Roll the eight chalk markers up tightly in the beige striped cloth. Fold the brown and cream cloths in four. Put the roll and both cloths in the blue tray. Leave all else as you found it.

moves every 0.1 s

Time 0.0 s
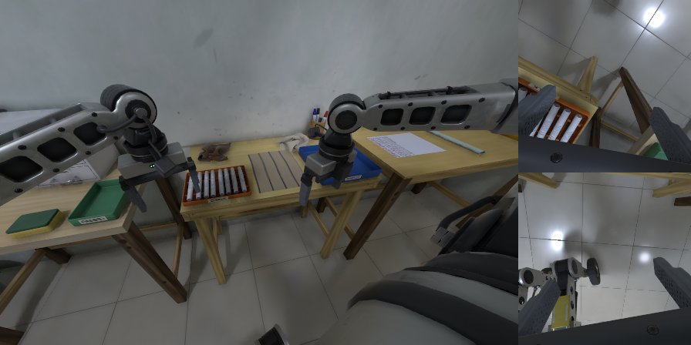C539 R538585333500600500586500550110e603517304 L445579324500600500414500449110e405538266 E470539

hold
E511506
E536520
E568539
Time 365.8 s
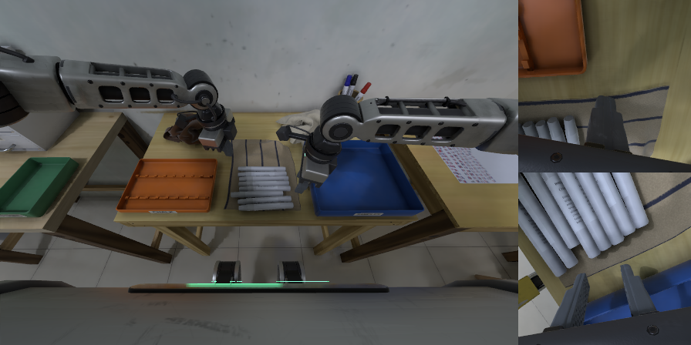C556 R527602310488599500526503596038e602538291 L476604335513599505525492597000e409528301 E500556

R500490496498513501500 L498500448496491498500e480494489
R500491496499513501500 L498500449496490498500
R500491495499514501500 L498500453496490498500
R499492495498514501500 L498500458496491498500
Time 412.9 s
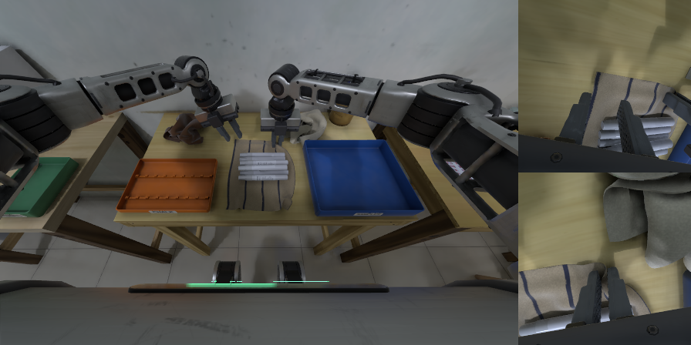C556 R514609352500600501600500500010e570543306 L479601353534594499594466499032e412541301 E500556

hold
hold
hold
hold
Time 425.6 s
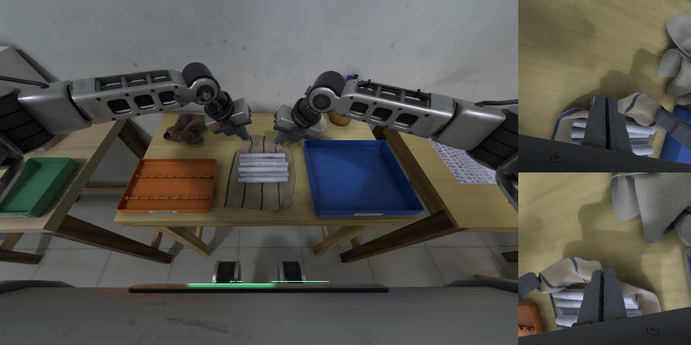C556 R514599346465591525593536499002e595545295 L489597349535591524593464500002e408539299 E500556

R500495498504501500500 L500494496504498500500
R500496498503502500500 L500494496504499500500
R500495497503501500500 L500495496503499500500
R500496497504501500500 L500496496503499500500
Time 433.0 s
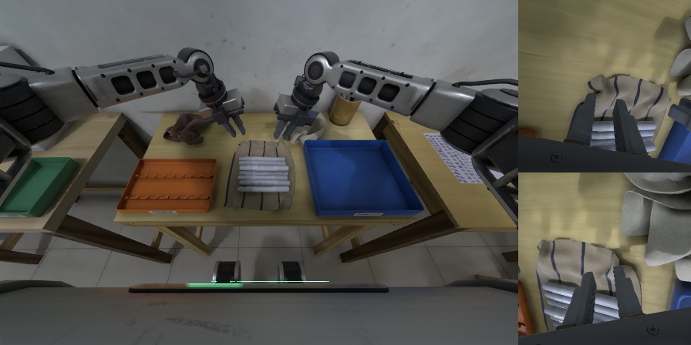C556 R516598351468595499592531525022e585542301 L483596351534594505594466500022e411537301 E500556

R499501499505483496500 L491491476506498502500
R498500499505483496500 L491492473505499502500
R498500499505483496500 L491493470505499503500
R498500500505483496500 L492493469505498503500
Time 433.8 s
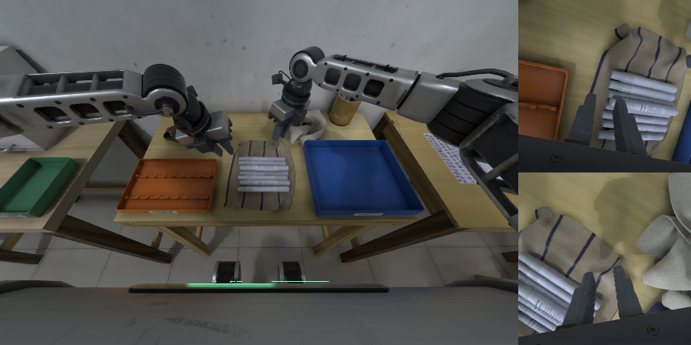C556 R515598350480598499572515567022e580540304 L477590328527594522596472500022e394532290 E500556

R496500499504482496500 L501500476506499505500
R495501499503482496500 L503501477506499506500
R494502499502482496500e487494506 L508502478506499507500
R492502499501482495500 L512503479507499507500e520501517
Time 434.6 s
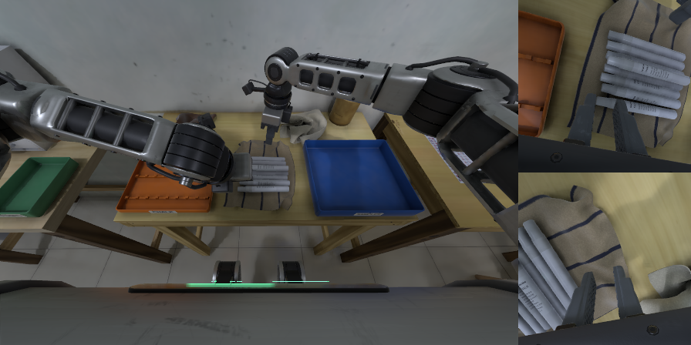C556 R508600350493600499527503596022e568538307 L484591309510591541599490499022e411534302 E500556

R486505499502482495500 L525508480507499507500
R486505499501483496500 L525508482506499506500
R491503500501489498500 L516504489504499504500
R497501500 L505502496
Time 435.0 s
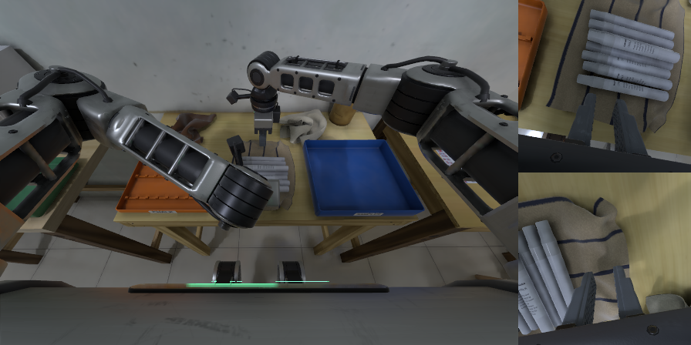C556 R502602349500600500501500600022e561538308 L495594300500587550600500500022e431539307 E500556

hold
L500500500
R500501500500500500508 L502501500500501500540
R500504501 L507505501500500500540
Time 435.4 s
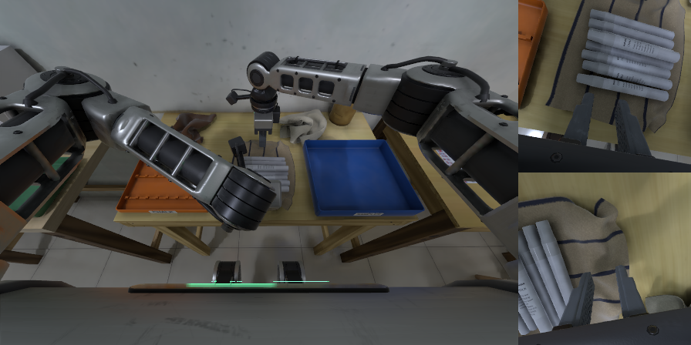C556 R502602349500600500501500600027e561538308 L495595300500587550600500500027e432539307 E500556

R501507501 L513510501499500500530
R501509501 L514513502
R501508502 L513512501
R500507502 L510511501
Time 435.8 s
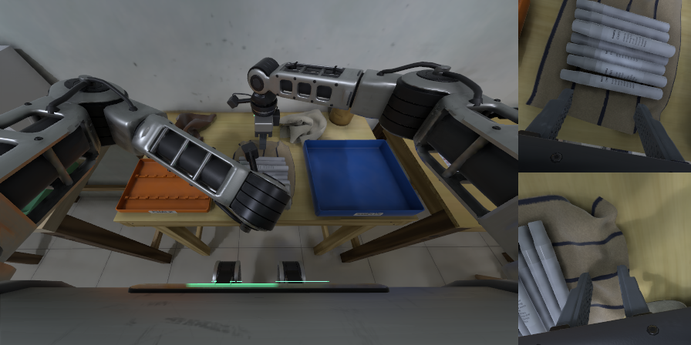C556 R502605350500600500501500600030e560540308 L500599301500587549600500500072e437542307 E500556

R500506501 L507510501
R500506500 L504510502
R500505500 L502509502
R500504500 L501508501
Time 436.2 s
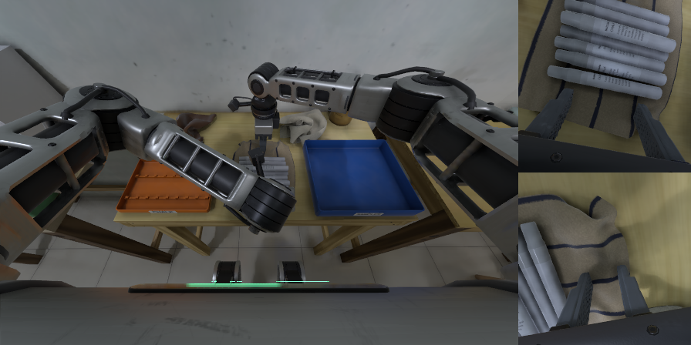C556 R502608350500600500501500600030e560541308 L503604302500587549600500500072e439545307 E500556

R500503500 L501508501
R500503500 L501507502
L500506502e501499500
R500502500 L500504501
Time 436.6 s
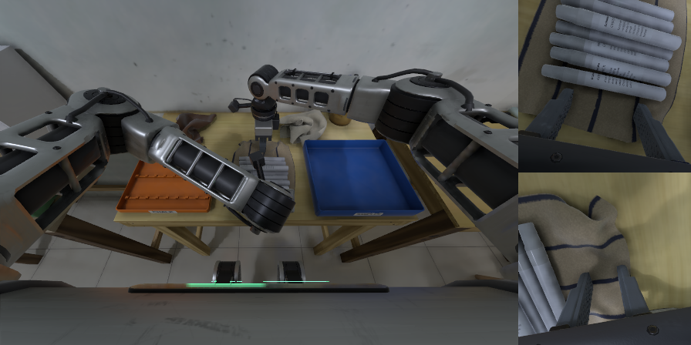C556 R502609350500600500501500600030e560541308 L503606302500587549600500500072e439546307 E500556

hold
hold
hold
hold
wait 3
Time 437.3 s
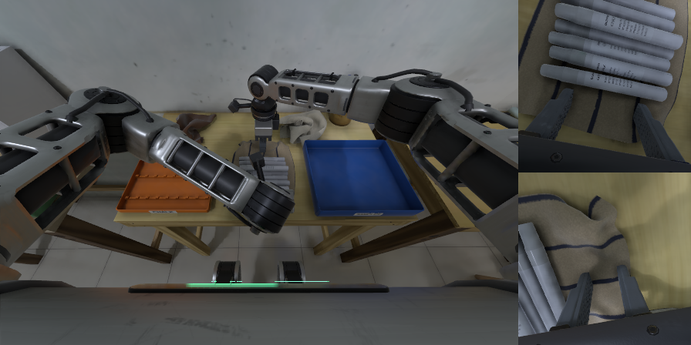C556 R502609350500600500501500600030e560542308 L503607303500587549600500500072e439546307 E500556

hold
R500502500500500500497
hold
R500502499499500500497
hold
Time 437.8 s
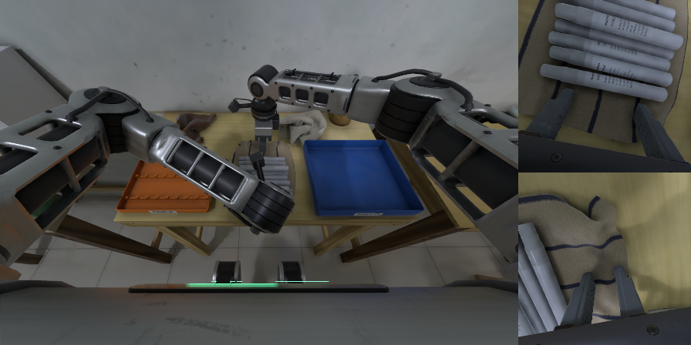C556 R502609350500600500501500600024e559542308 L503607303500587549600500500072e439546307 E500556

R500502499500500500497
hold
R500502499499500500497
hold
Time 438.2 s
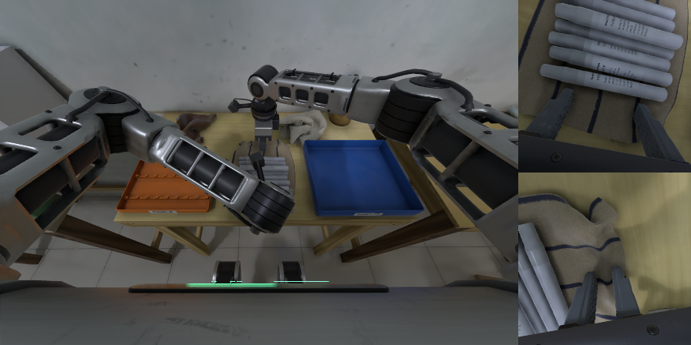C556 R502609350500600500501500600019e559542308 L503607303500587549600500500072e439546307 E500556

R500502499500500500497
hold
R500502499499500500497
hold
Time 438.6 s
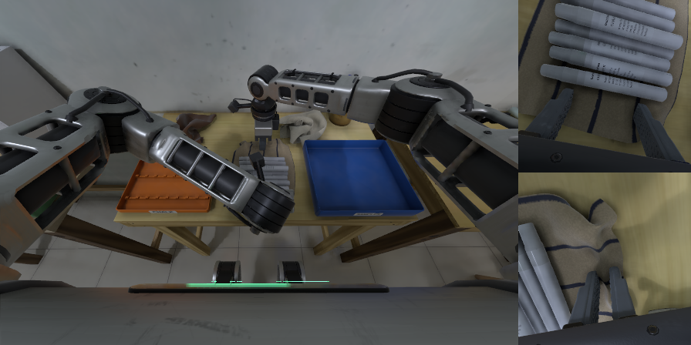C556 R502609350500600501501499600013e560542308 L503607303500587549600500500072e439546307 E500556

R500502499500500500497
hold
R501502499499500500497
hold
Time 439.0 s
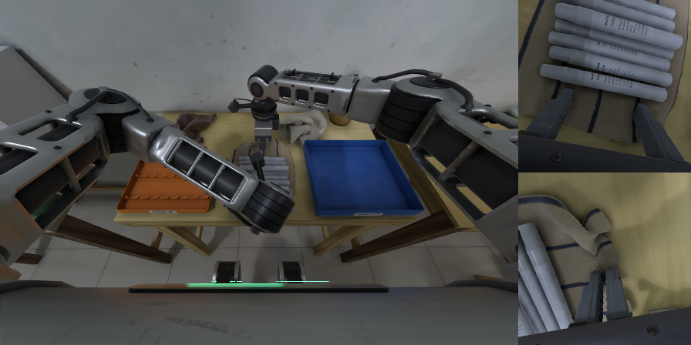C556 R502609350500600500501500600006e560542308 L503607303500587549600500500072e439546307 E500556

R500502499500500500497
hold
hold
hold
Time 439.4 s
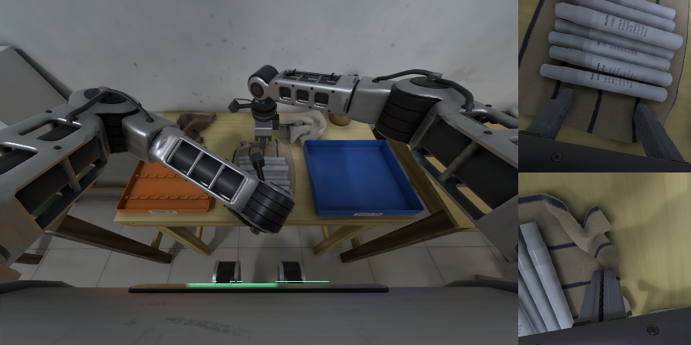C556 R502609350500600501501499600002e560542308 L503607303500587549600500500072e439546307 E500556

hold
R500502498
hold
hold
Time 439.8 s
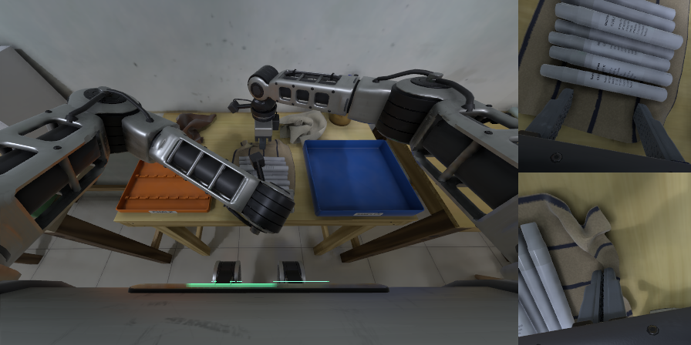C556 R502609350500600501501499600002e560542308 L503607303500587549600500500072e439546307 E500556

R501502498
hold
R500502498
R500502498
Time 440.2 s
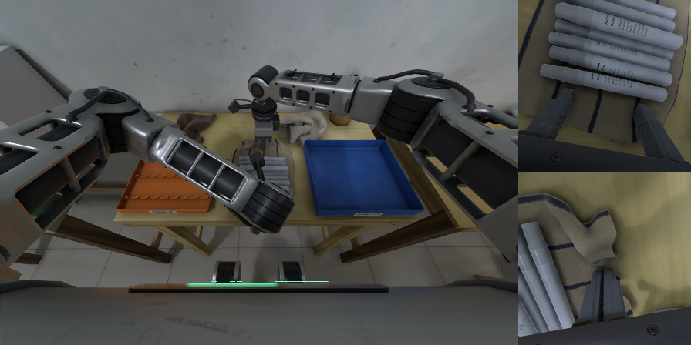C556 R502609349500600501501499600002e560542308 L503607303500587549600500500072e439546307 E500556

R500502497
hold
R501502498
R501502498
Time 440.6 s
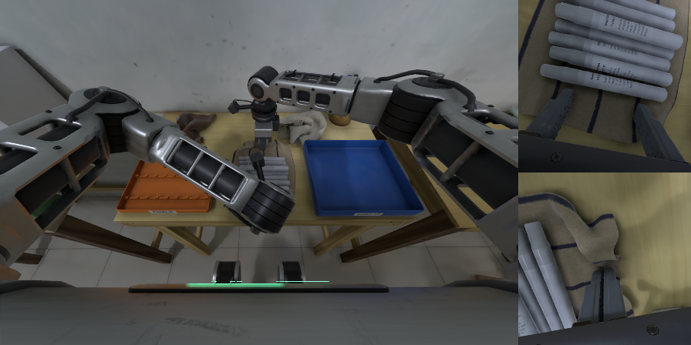C556 R502609349500600501500499600002e561542308 L503607303500587549600500500072e439546307 E500556

hold
R500502498
hold
R500502498
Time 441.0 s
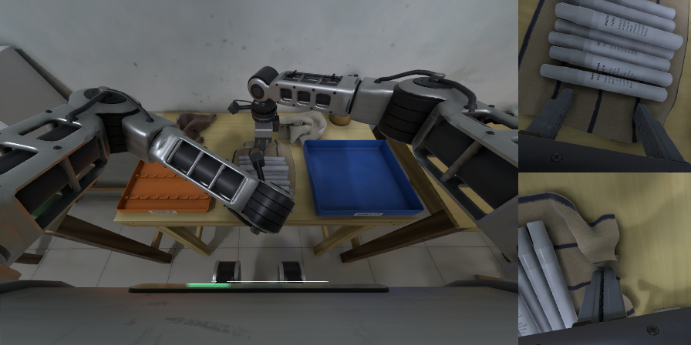C556 R502609349500600501501499600002e561542308 L503607303500587549600500500072e439546307 E500556

R501502498
R501502498
hold
hold
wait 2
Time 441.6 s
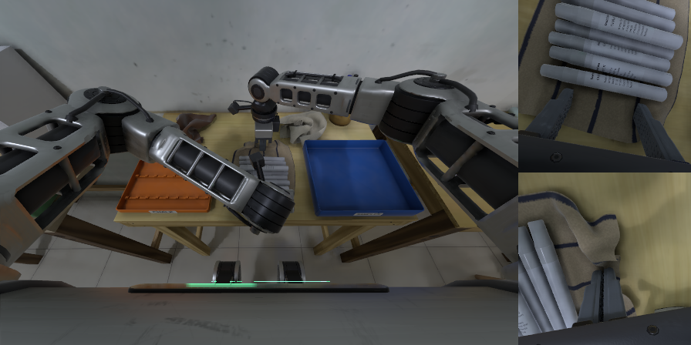C556 R502609348499600501501499600002e561542308 L503607303500587549600500500072e439546307 E500556

hold
R500500498498500499500 L500500501
R500498498 L500500502499500500500
R500496499498500500500 L500500503498500500500
R500495499 L500500503498500500500
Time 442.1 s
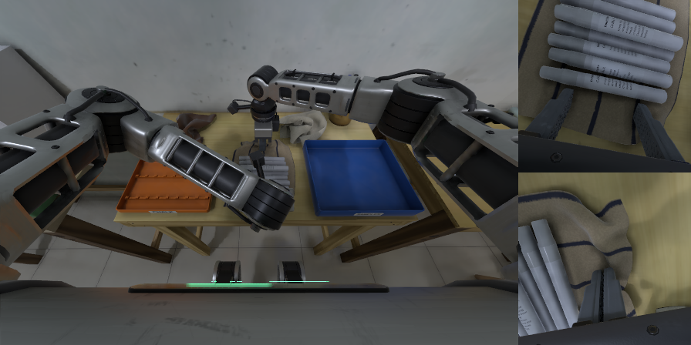C556 R502608348500600499501501600002e561541308 L503607303500587549600500500072e439545307 E500556

R500496499498500500500 L500501503498500500500
R500496498498500500500 L500501503
R500496499498500500500 L500500503498500500500
R500496499498500500500 L500500503
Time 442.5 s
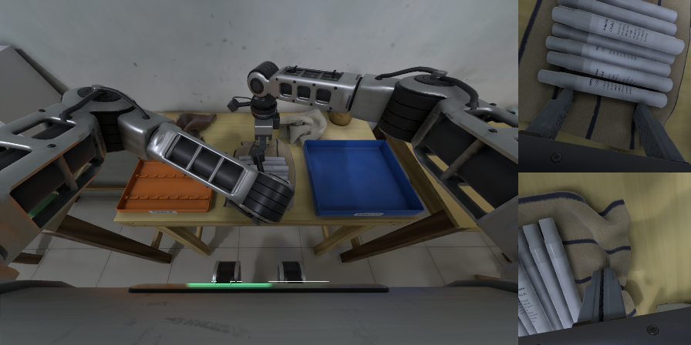C556 R502606347500600496501504600002e560541308 L503607304500589546600500500072e438545307 E500556

R500496498498500500500 L500500504
R500496498498500500500 L500500504
R500496498 L500500503
R500496498498500500500 L500500503
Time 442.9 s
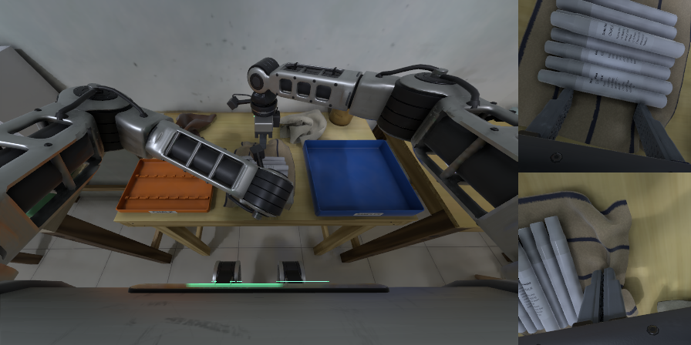C556 R502605346500600493501507600002e560540308 L503607306500589545600500500072e437545307 E500556

R500496497 L500500504
R500496497498500500500 L500500504
R500496497498500500500 L500500504
R500497498498500500500 L500500504
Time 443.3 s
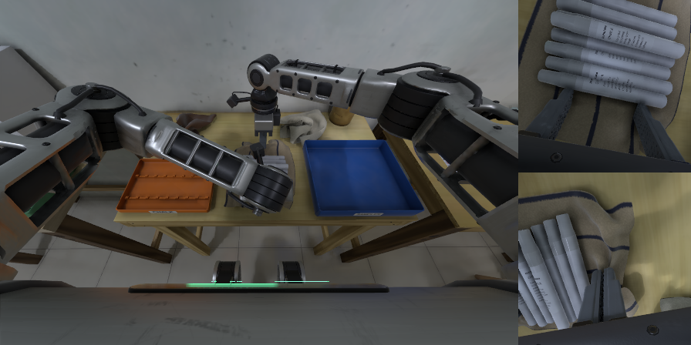C556 R502603345500600490501510600002e560540308 L503607307500589545600500500072e436544307 E500556

R500497498e500495501 L500500503
R500497498499500500500 L500500503
R500496497499500500500 L500500503
R500496497498500500500 L500500503
